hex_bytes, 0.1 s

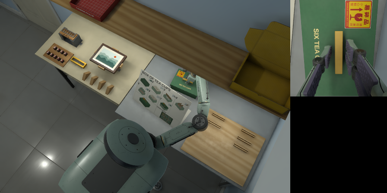R 204 1659 818, -23 97 12, 47 0 88, 28. Base. Camera 1763, -6 92 39, 100 7 0

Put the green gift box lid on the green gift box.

82280476F8008008006EC800800800
